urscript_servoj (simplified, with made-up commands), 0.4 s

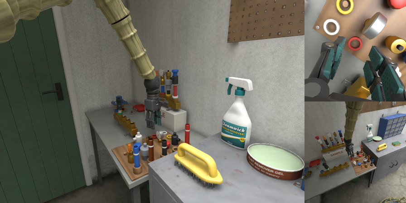R joints 122 -3 -14 94 26 -32 85, 787 -322 88, 0 0 -100, -92 39 0, 46. Torso joints 728. Camera 15 -543 449, 92 27 -28, 27 -96 -4
servoj([2.1238, -0.0496, -0.2453, 1.6343, 0.4530, -0.5510, 1.4914])
rq_move(151)
set_torso([0.728])

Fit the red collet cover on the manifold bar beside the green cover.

servoj([2.0815, -0.0444, -0.2377, 1.6153, 0.4588, -0.5262, 1.4889])
